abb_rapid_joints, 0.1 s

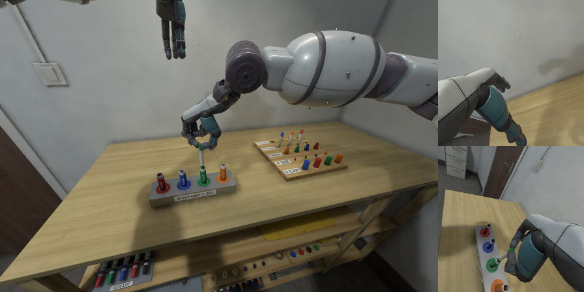R joints -28 119 80 126 89 -62 33, 635 -147 1022, -1 0 -100, 82 58 -1, 1, tips 24 40 133, 27 69 135, 9 56 81. L joints 148 6 -71 69 70 -100 58, 819 -144 1276, 0 0 -100, -100 0 0, 119, tips 22 14 152, 30 -130 154, 6 -130 154. Torso joints 289. Base. Camera 257 -37 1261, 78 -35 -52, -41 -91 0
T_ROB_R: MoveAbsJ [-27.8,118.8,80.2,126.1,89.3,-61.7,33.3], vmax, fine, tool0;
T_ROB_R: g_MoveTo 1.3;
T_ROB_R: Set_thumb [24.4,40.5,133.0];
T_ROB_R: Set_index [27.3,68.8,135.1];
T_ROB_R: Set_middle [8.8,55.6,80.6];
T_ROB_L: MoveAbsJ [148.0,6.2,-70.7,68.7,69.6,-100.4,58.1], vmax, fine, tool0;
T_ROB_L: g_MoveTo 119.0;
T_ROB_L: Set_thumb [21.5,13.5,151.9];
T_ROB_L: Set_index [29.9,-129.6,153.6];
T_ROB_L: Set_middle [5.8,-130.2,154.5];
Set_torso [288.5];
Set_base [0.0,0.0,0.0];

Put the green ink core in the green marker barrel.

T_ROB_R: MoveAbsJ [-28.7,118.4,78.9,126.9,87.4,-60.3,34.0], vmax, fine, tool0;
T_ROB_R: g_MoveTo 0.0;
T_ROB_R: Set_thumb [24.9,43.8,132.0];
T_ROB_R: Set_index [27.8,65.0,132.9];
T_ROB_R: Set_middle [8.8,55.6,80.5];
Set_base [0.1,0.0,0.0];
